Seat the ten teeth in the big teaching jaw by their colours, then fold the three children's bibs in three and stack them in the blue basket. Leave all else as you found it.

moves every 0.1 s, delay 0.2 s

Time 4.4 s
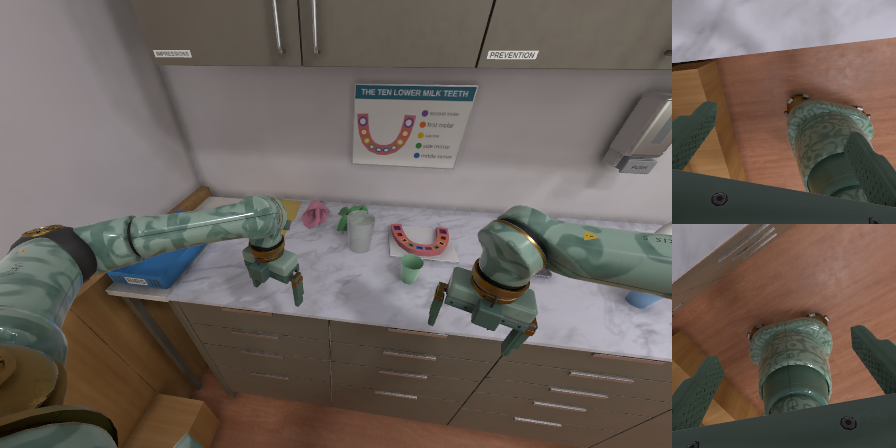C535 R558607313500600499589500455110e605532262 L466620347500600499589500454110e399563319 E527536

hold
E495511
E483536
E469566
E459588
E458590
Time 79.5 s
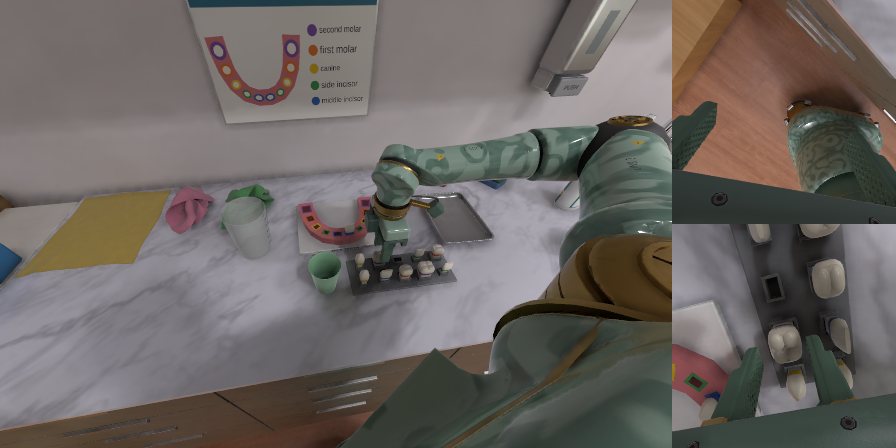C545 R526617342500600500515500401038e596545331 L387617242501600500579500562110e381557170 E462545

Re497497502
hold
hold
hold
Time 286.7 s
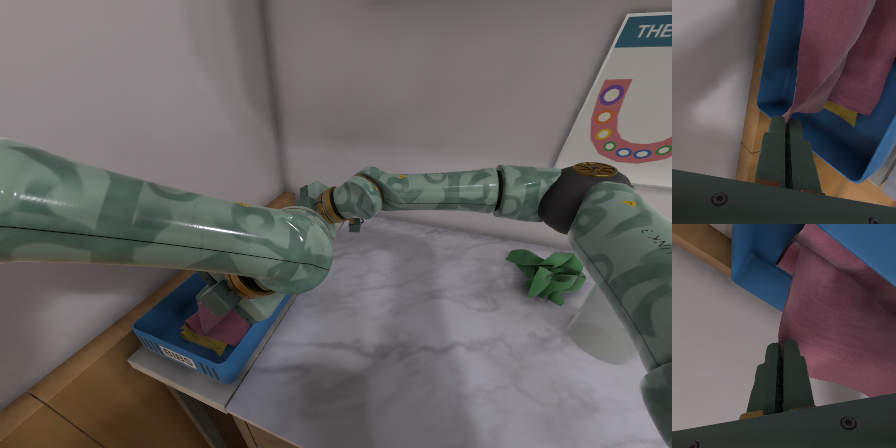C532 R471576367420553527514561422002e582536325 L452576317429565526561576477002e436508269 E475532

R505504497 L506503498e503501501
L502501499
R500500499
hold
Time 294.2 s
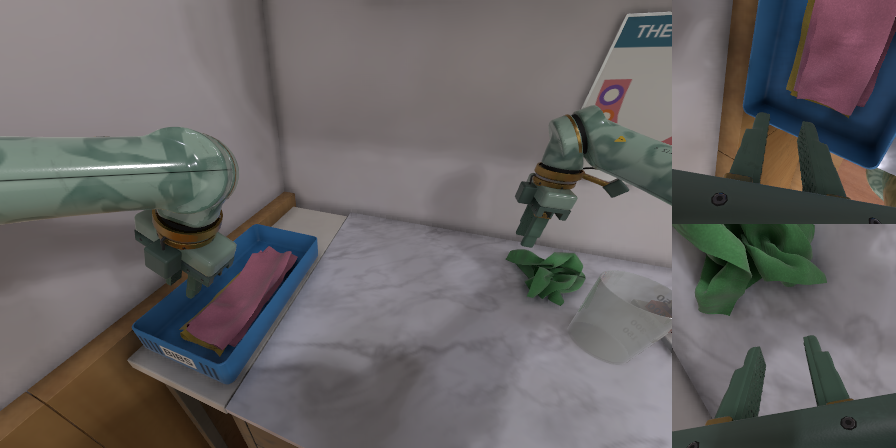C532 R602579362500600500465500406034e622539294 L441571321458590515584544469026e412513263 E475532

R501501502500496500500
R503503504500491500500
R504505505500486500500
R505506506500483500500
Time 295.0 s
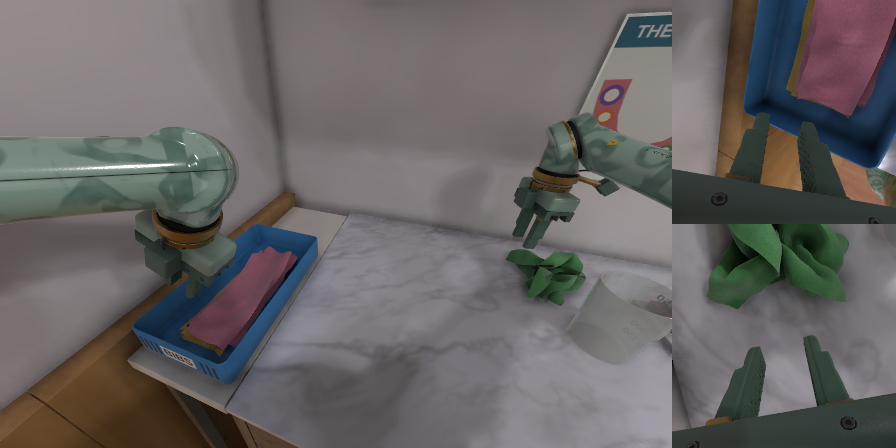C532 R605583366500600499497499400034e621538296 L442571321458590515584544469026e412513263 E475532

R505507506500482500500
R506506507500482500500
R506507507500482500500
R505507507501482500500
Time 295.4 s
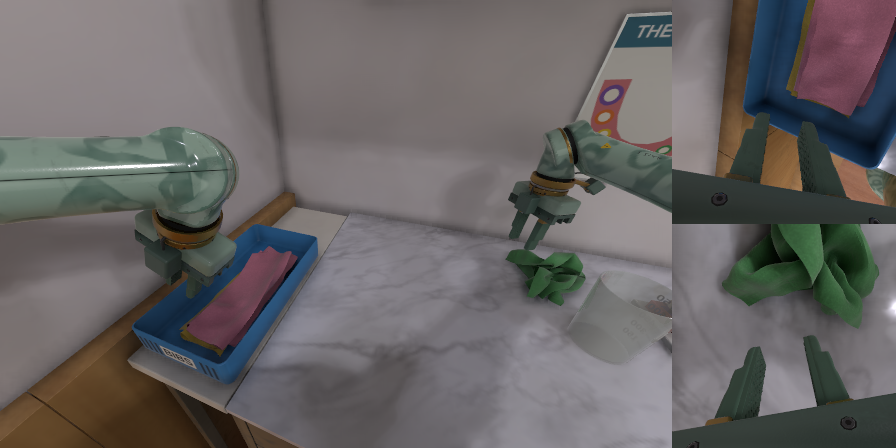C532 R607586369500600500524500403034e620537298 L442571321458590515584544469026e412513263 E475532

R506507507501482500500
R506506507500482500500
R505507506500481500500
R505507507500481500500
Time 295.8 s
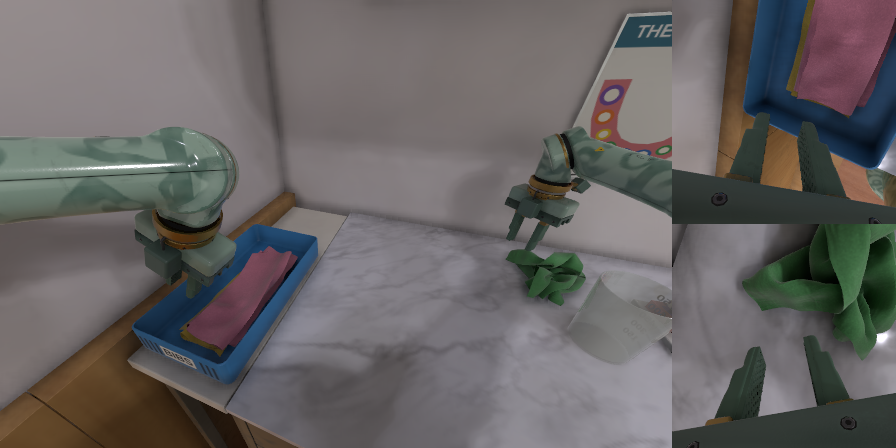C532 R610589372500600500546500411034e619537299 L442571321458590515584544469026e412513263 E475532

R506507507500482500500
R506508507501483499500
R506516506501485499500
R506524505500488500500
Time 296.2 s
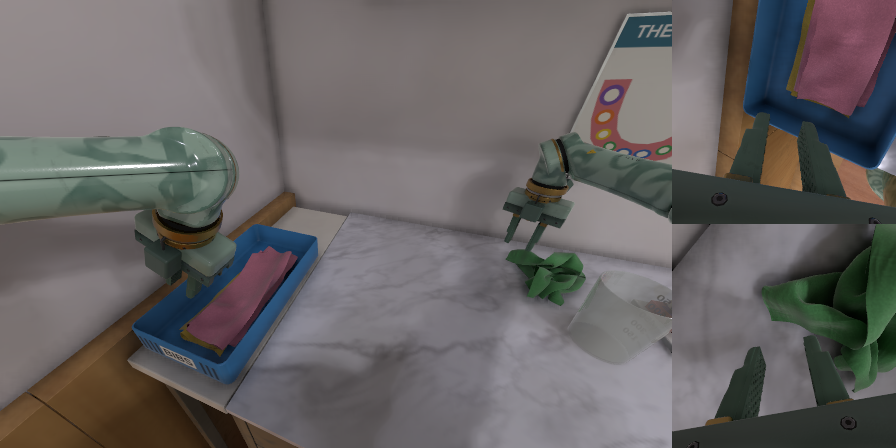C532 R612592375500600499569500427034e616536302 L442571321458590515584544469026e412513263 E475532

R505525503
R503521501
R501515500501500500500
R500510500
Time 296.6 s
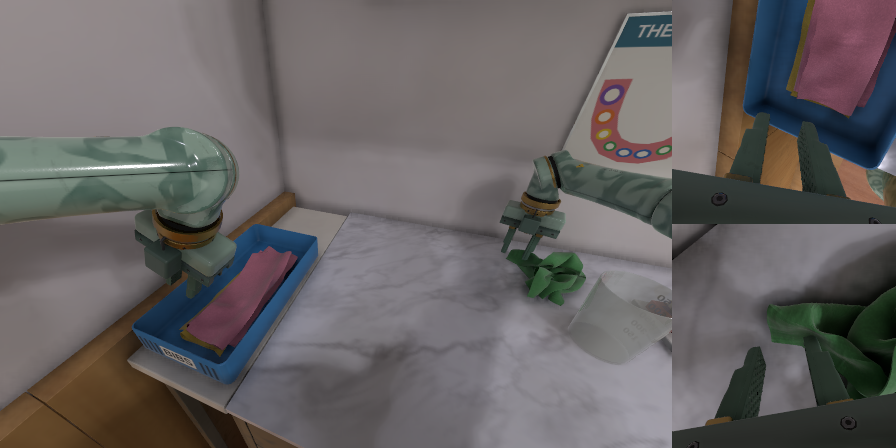C532 R614602377500600499578500438034e614538305 L442571321458590515584544469026e412513263 E475532

R500507500
R500504500
hold
R500504500
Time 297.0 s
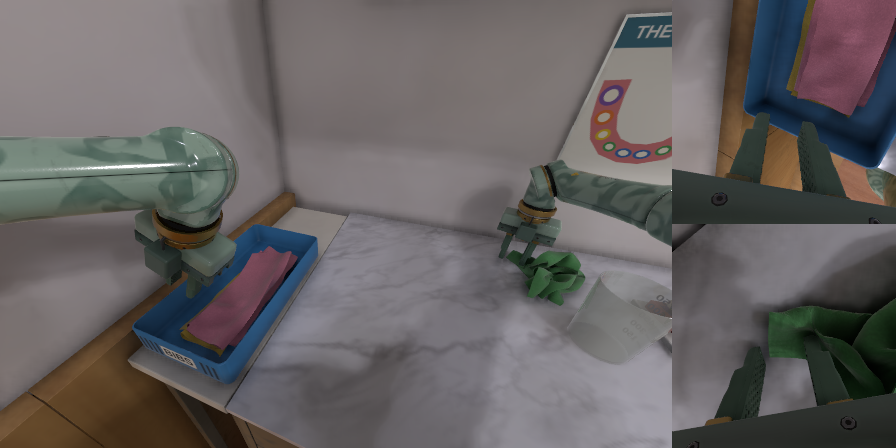C531 R614606378500600500578500438035e614540306 L442571321458590515584544469026e413513263 E475532

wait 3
R500498499
R500493500
R498491502
R496492503
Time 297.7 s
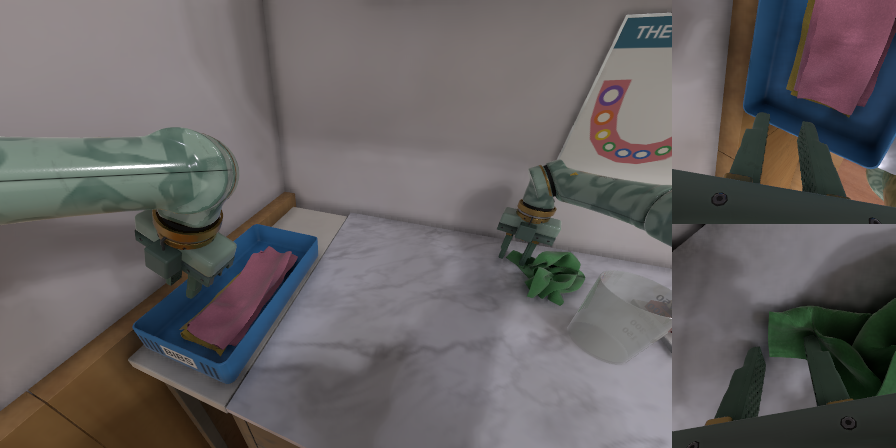C532 R614605377500600500578500438034e614540305 L442572321458590515584544469026e412513263 E475532

R495498504
R495503504
R497506503
R499507501
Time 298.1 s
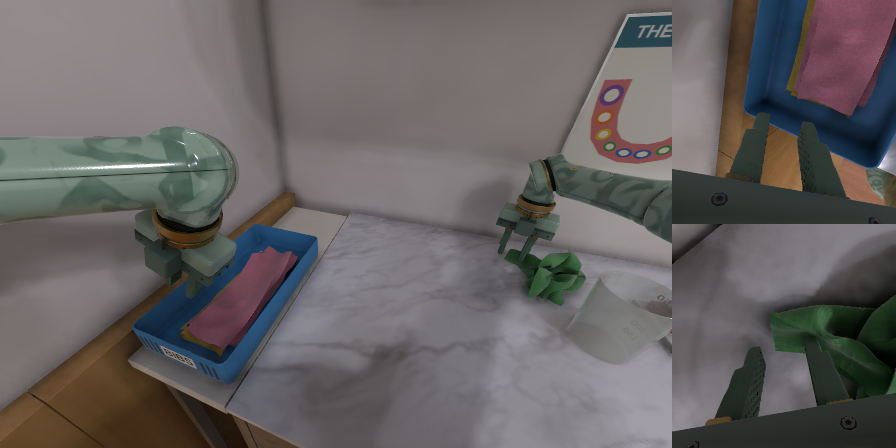C532 R613603379500600500578500438034e612539307 L442571321458590515584544469026e412513263 E475532

R500506499
R500504499
hold
hold
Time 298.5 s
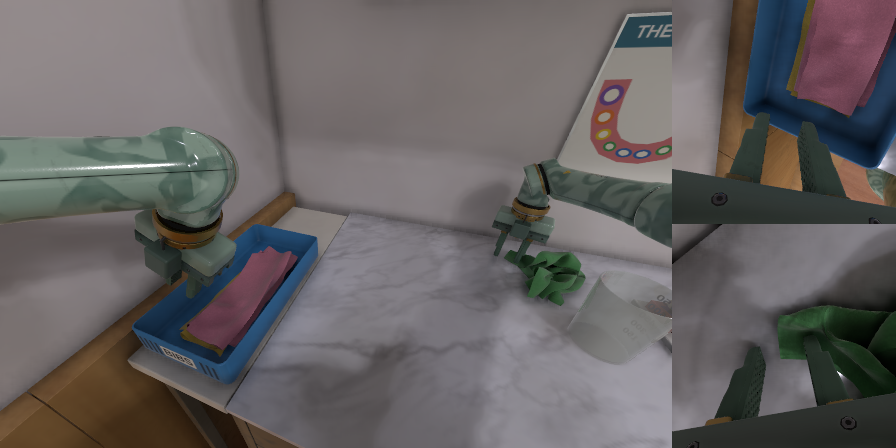C532 R612606379500600500578500438034e612540308 L442571321458590515584544469026e413513263 E475532

hold
R501504499500500501497
R501504499500500501496
R500504500
R500504500500500500497
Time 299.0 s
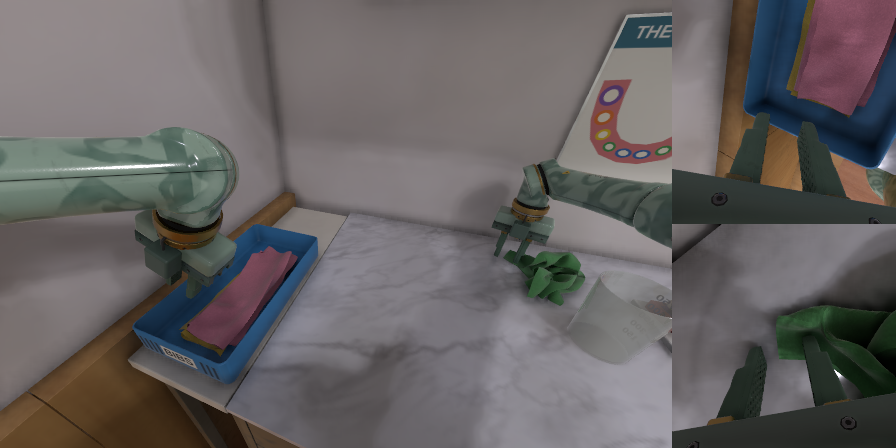C531 R612606380500600500578500438031e612540308 L442571321458590515584544469026e413513263 E475532

hold
R500504500500500501497
hold
R500504500500500501497
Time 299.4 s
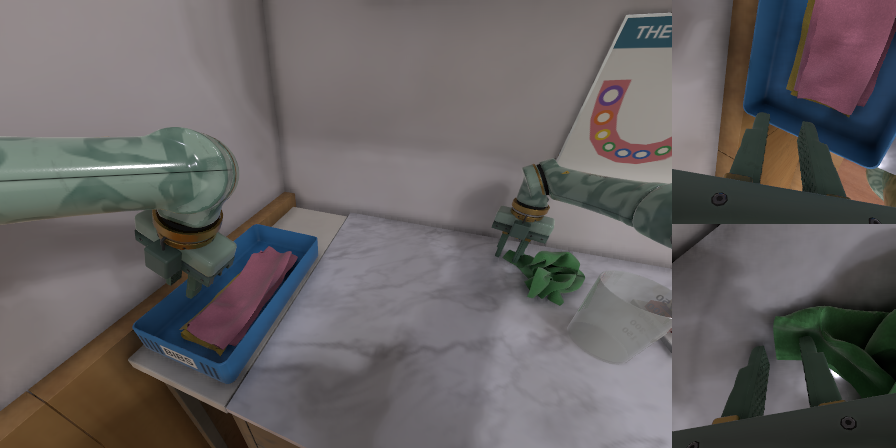C531 R612606380501600500578499438025e611540308 L442571321458590515584544469026e413513263 E475532

hold
R500504500500500500497
hold
R500504500500499501497
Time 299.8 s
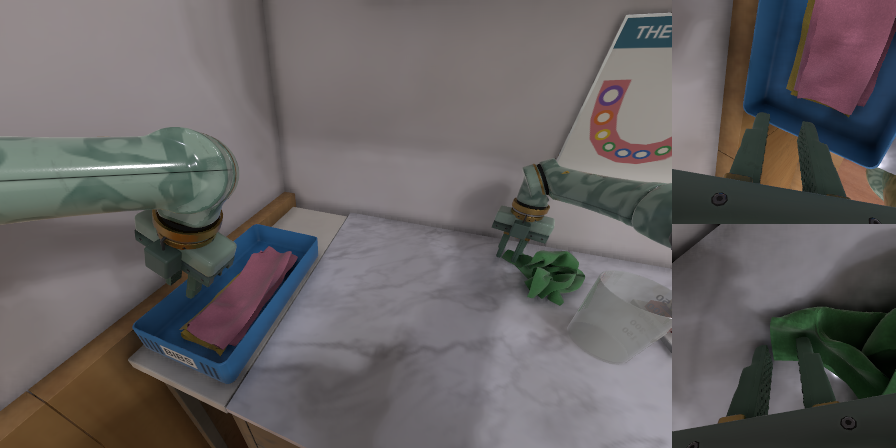C531 R612606380500600500578499438020e611540308 L442571321458590515584544469026e413513263 E475532

hold
R500504500501500501497
hold
R500504500500500500497
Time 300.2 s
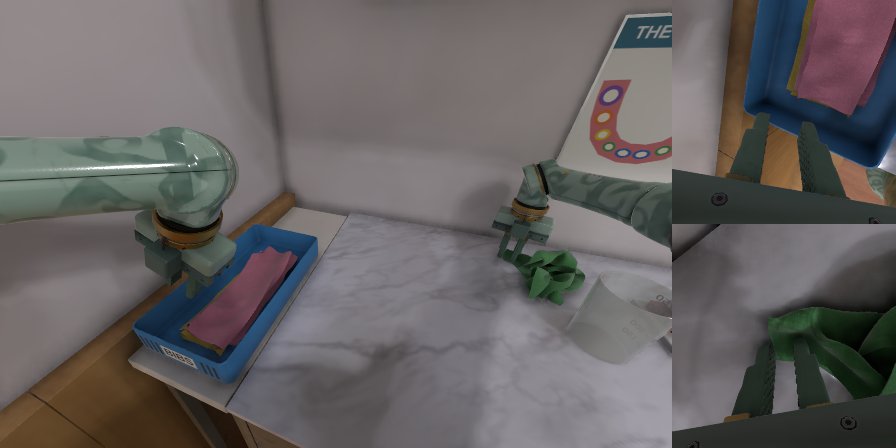C531 R612606380500600500579499438015e611540308 L442571321458590515584544469026e413513263 E475532

hold
R500504500500500501497
hold
R501504499500500501497
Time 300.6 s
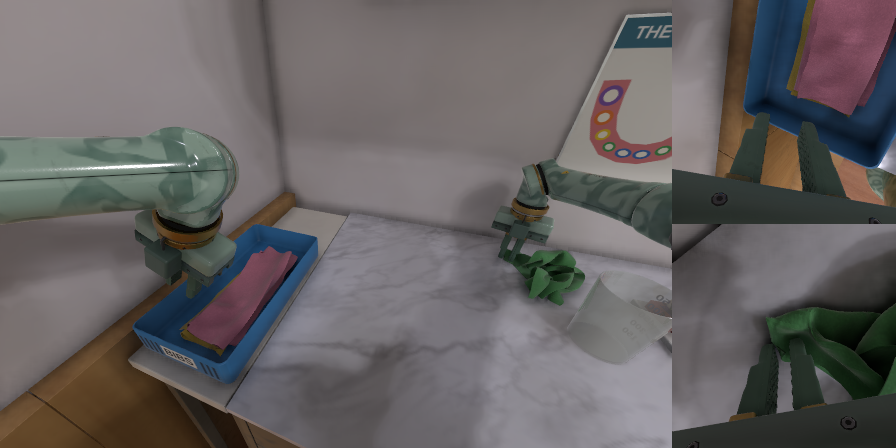C531 R612606380501600500578499438008e611540308 L442571321458590515584544469026e413513263 E475532

hold
R501504499500500500500
hold
hold
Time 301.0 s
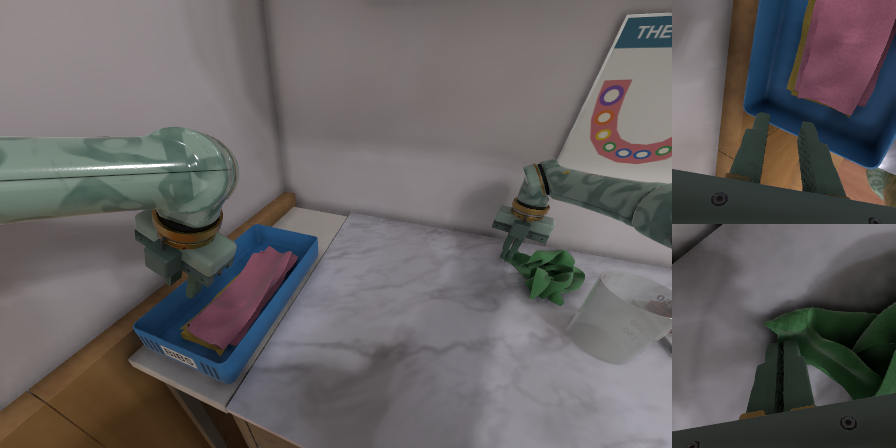C531 R612606380500600500578500438003e611540308 L442571321458590515584544469026e413513263 E475532

R499495499500500500497 L506499501501501497500
R496485498 L512498502502502494503
R488473497502499503500 L517497503503502492500
R481466495503498506500 L519497503503502490500
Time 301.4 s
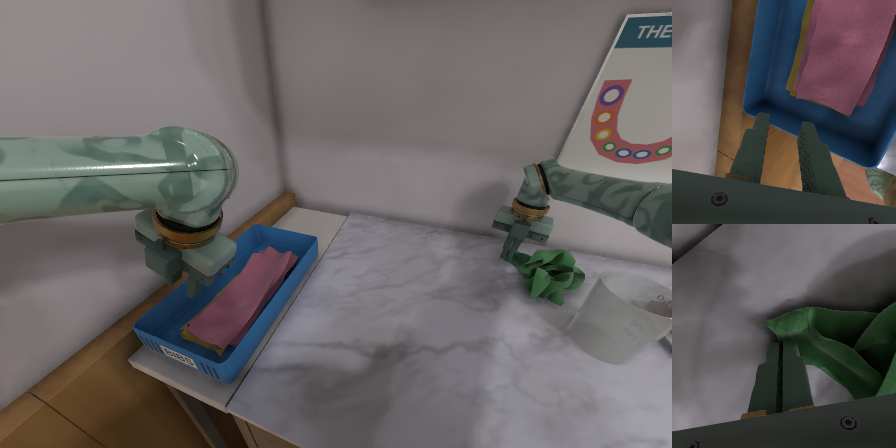C532 R612604379500600500578500438001e612539307 L443571321461591516585542469026e412513263 E475532

R477464494504498507500 L522497503504503489500
R475466494505498508505 L522497504504503489500
R473467493506497509500 L522497504504503489500
R473468493506497510500 L522497504504503489504
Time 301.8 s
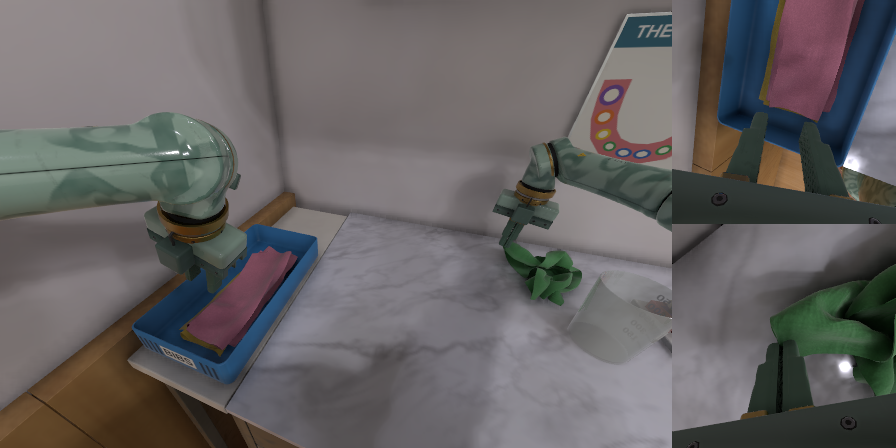C532 R605592378494600504580508440001e615537303 L450570323473594521589533468029e411515263 E475532

R472468493506497510500 L522497503504503489500
R472468493506497510500 L523497503503503489500
R472467493506497510500 L523496503504503489500
R472467493506497510500 L523496503505503489500
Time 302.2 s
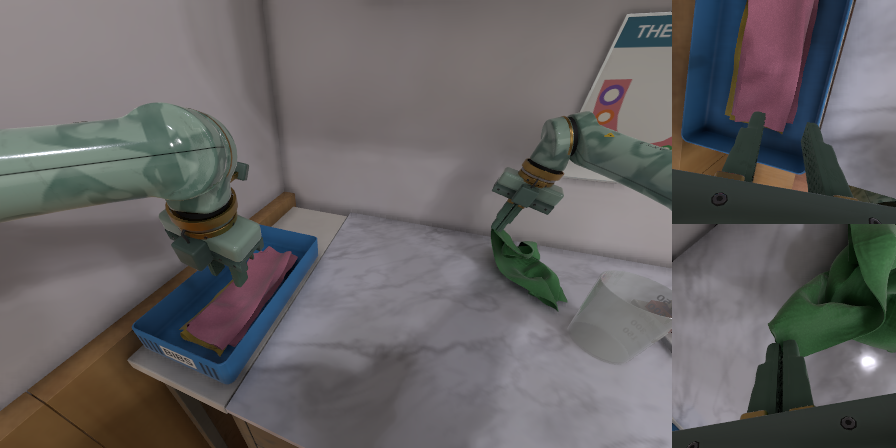C532 R592577375478597514580526445002e620537297 L461569325492596528592518465033e409519264 E475532

R473468492506497510500 L522495503506503490500
R472467491506496510500 L522495502506503490503e497514503
R472467490506496510500 L522494501507503491500
R472467490506496511500 L522494501508502491500
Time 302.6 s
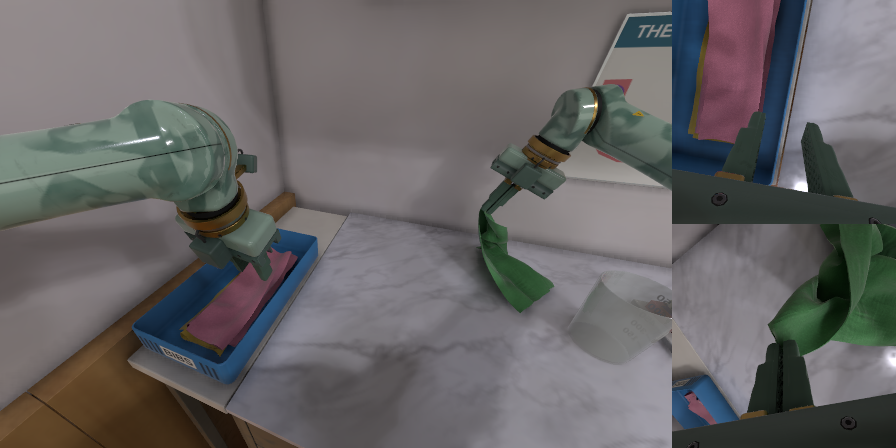C532 R580563372464591521577542452002e622537295 L471567326507594534592507462033e408523265 E475532

R472468488506496512500 L521493500509502492500
R472468487505495512500 L521493499509503493500
R472468486505494513500 L520492498510503494500
R472468486505494513500 L519493498510502494500
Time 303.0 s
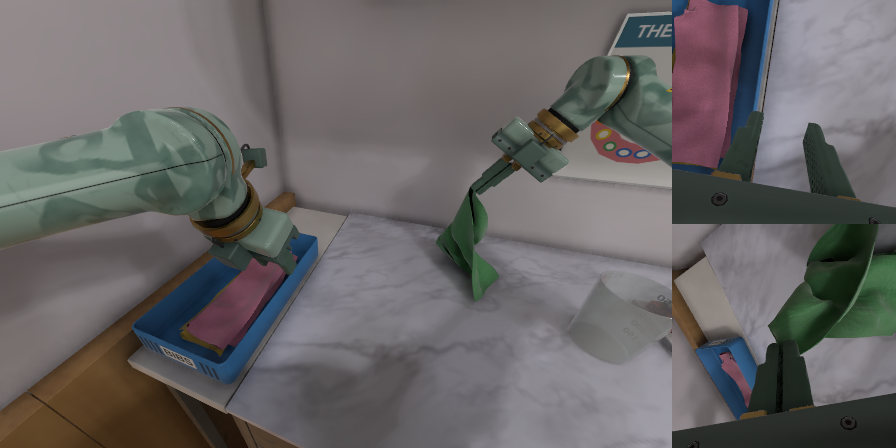C532 R568549367449582526572557460002e622537294 L480565327520587545591500459036e407527266 E475532

R472468485505495513500 L518492498510502494500
R472467485505494513500 L518492498511502495503
R473468485505494513500 L518492497511502495500
R473468485504494513500 L518492497510502494500
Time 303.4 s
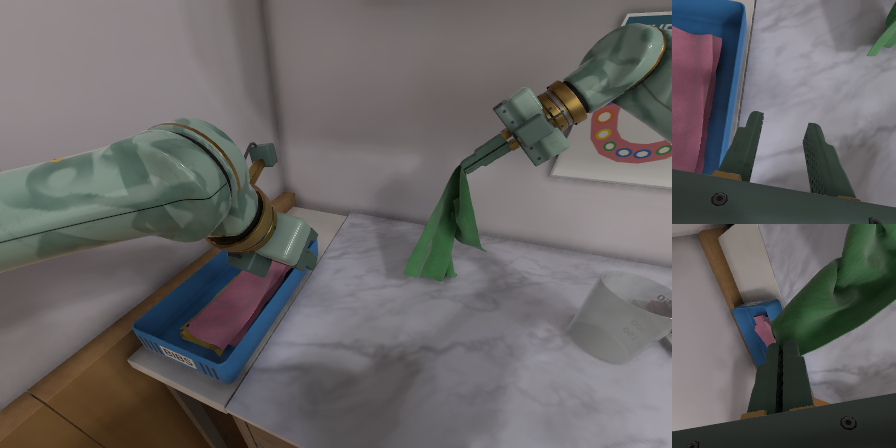C532 R556535361433569527563572471002e623536294 L488561326528578556590499456036e407529266 E475532

R473468484504494513500 L518492497510502494500
R472468484505494513500 L518492497511502495500
R473467484505494514500 L519492497511502495500
R473467484505494513500 L518492497511502495500
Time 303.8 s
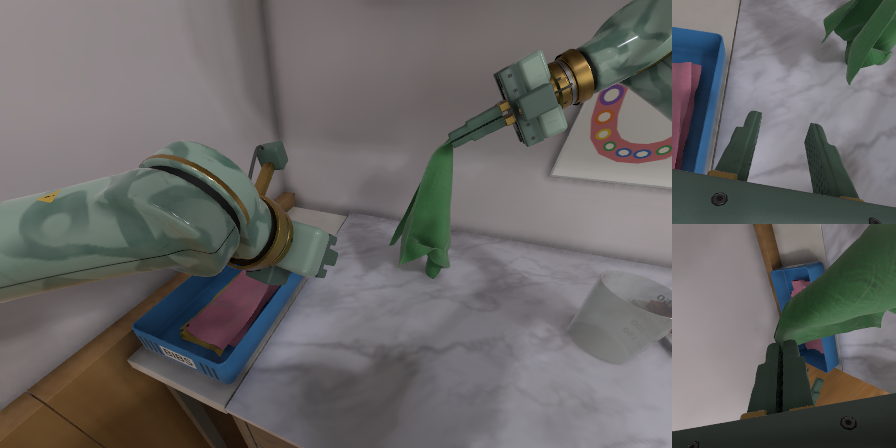C532 R544522355419554524550584481002e622535294 L496558325536566566588499453039e408533267 E475532

R473467485505495513500 L518492497510502494500
R474468484505495513500e497494502 L517491497510502494500
R479473486504495511500e498494501 L515493497509501496500
R485480490503496508500e498496502 L511495498507501497500
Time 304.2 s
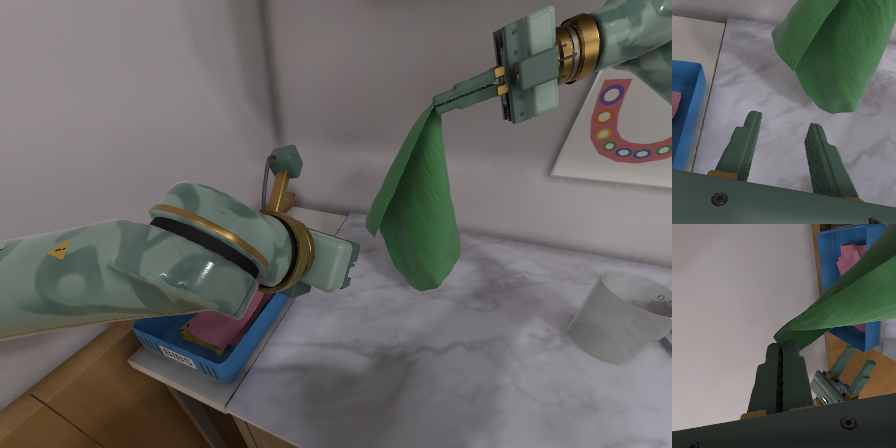C532 R532508348409536520535593490002e621533296 L504555324543552574587499451039e411538269 E475532

R492489495502498505500e499499501 L506498499
R497496498e500500500
Re500499499
L500499499
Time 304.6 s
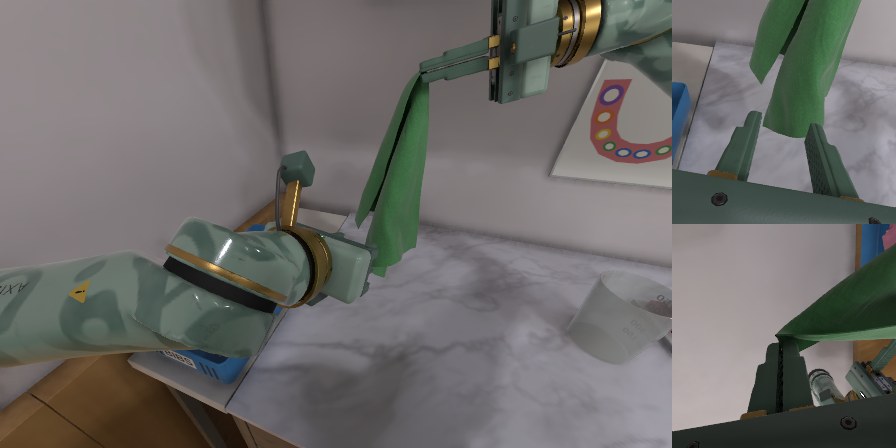C532 R527501345405526517525597495002e620532296 L508553324545544577586500450039e412540270 E475532

hold
hold
hold
hold
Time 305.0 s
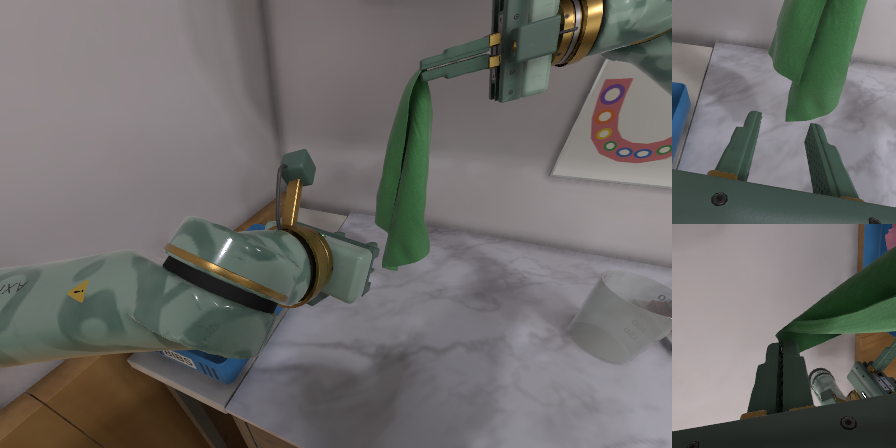C532 R527501345405526517525597495002e620531296 L508553323545544577586500450039e412540270 E475532

hold
hold
hold
hold
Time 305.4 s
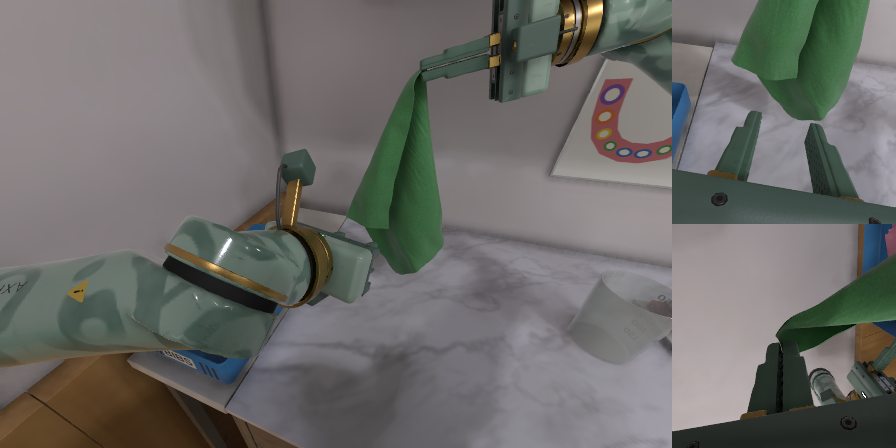C532 R527501345405526517525597495002e620531296 L508553323545544577586500450039e412540270 E475532

hold
hold
hold
hold
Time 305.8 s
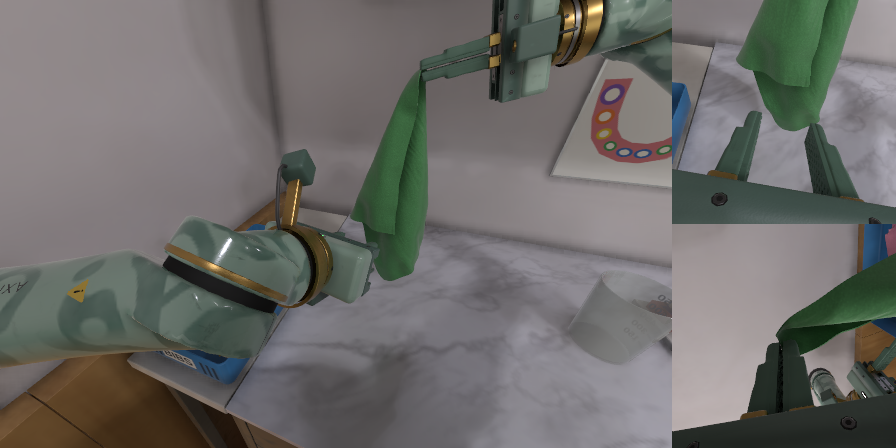C532 R527501345405526517525597495002e620531296 L508553323545544577586500450039e412540270 E475532

hold
hold
hold
hold
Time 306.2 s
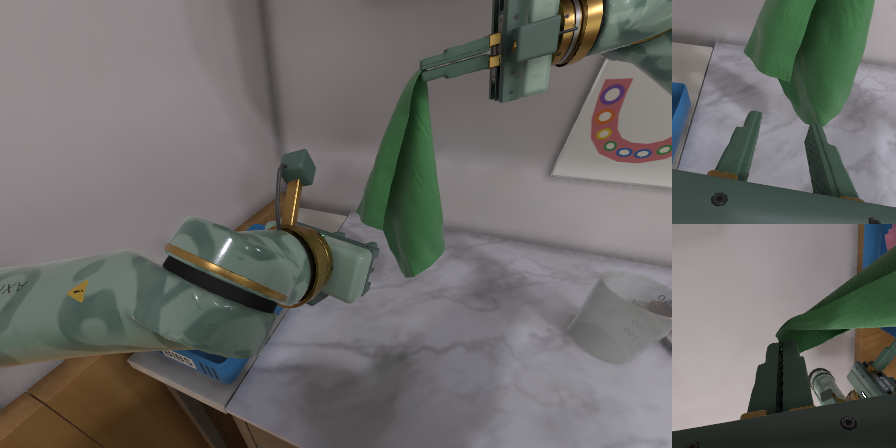C532 R527501345405526517525597495002e620531296 L508553323545544577586500450039e412540270 E475532

hold
hold
hold
hold
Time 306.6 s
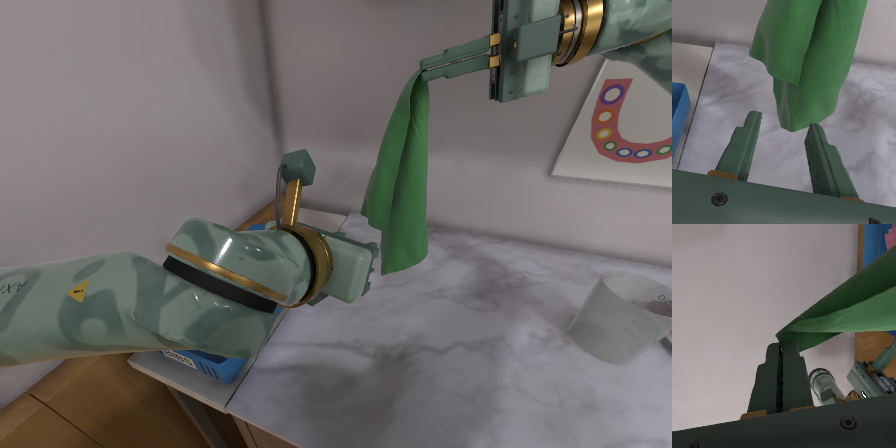C532 R527501345405526517525597495002e620531296 L508553323545544577586500450039e412540270 E475532

hold
hold
hold
hold
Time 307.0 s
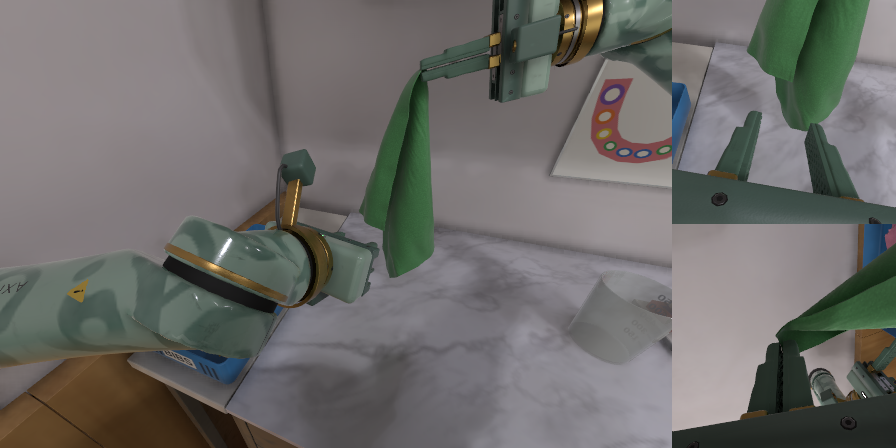C532 R527501345405526517525597495002e620531296 L508553323545544577586500450039e412540270 E475532

hold
hold
hold
hold
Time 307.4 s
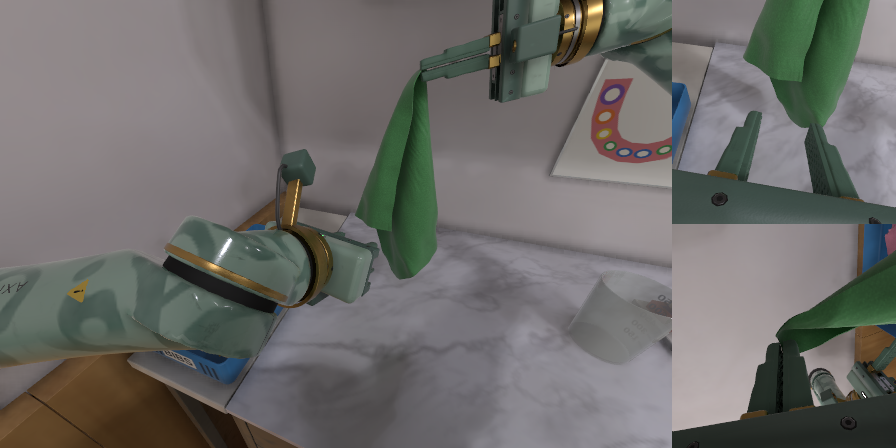C532 R527501345405526517525597495002e620531296 L508553323545544577586500450039e412540270 E475532

hold
hold
hold
hold
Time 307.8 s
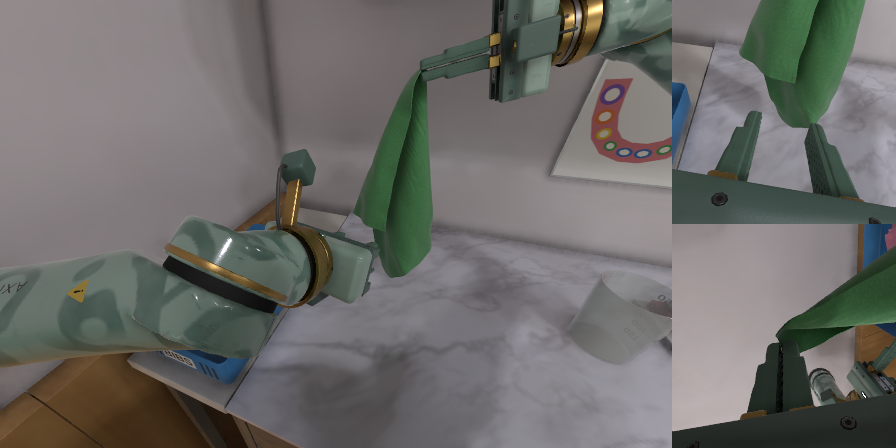C532 R527501345405526517525597495002e620531296 L508553323545544577586500450039e412540270 E475532

hold
hold
hold
hold
